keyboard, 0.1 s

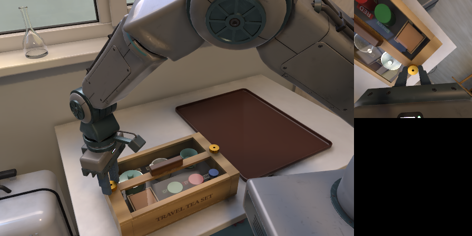R -164 491 468, 0 100 0, -28 0 -96, 29. Base. Camera 594, -1 55 84, 100 1 0

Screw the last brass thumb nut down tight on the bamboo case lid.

> z13
